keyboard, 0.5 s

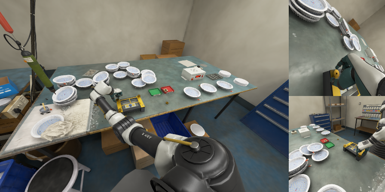R -199 559 586, 13 99 -2, 27 -2 96, 17, tips 16 24 124, 15 70 125, 6 43 71, -10 41 62, -22 39 56. Base. Head -45 38. Camera 643, 3 66 75, 100 -5 0

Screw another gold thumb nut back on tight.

> d2 i1 j7 middle 0 -1 1 ring 0 0 3 little 1 0 3
